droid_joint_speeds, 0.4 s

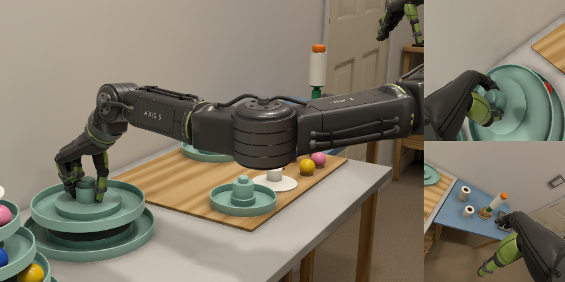R joints 95 63 -57 106 -103 97 -142, 476 -317 294, 0 0 -100, 100 0 0, 96, tips 15 -12 123, 21 106 124, 4 106 125, -13 107 122, -28 104 102. L joints 75 76 -74 69 79 -54 13, 524 597 81, 0 -1 -100, -95 -31 0, 37, tips 13 -19 124, 24 -71 125, 6 -71 125, -10 -43 56, -22 -42 51. Torso joints 317. Base. Camera -483 1140 543, 73 -62 -30, -64 -76 1

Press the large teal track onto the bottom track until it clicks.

[0.00, 0.01, 0.00, 0.00, 0.00, 0.00, 0.00, 0.00, 0.000, 0.000, 0.000, 0.000, 0.000, 0.000, 0.000, 0.000, 0.000, 0.000, 0.000, 0.000, 0.000, 0.000, 0.000, 0.05, 0.01, 0.03, 0.05, -0.04, -0.09, 0.04, 0.39, 0.002, 0.039, 0.003, 0.002, -0.036, 0.002, 0.000, -0.036, 0.002, 0.001, 0.003, 0.011, -0.001, 0.004, 0.009, 0.001, 0.000, 0.000, 0.000]
